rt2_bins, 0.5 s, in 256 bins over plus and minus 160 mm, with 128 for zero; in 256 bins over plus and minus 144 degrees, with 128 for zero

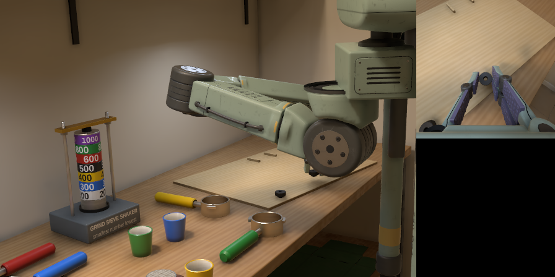R 238 -487 56, 12 -59 -80, -98 -19 0, 26. Base. Camera 352 1058 509, 11 -97 -23, -99 -10 -5

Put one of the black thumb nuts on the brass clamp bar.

0 203 170 174 128 128 134 220 128 128 128
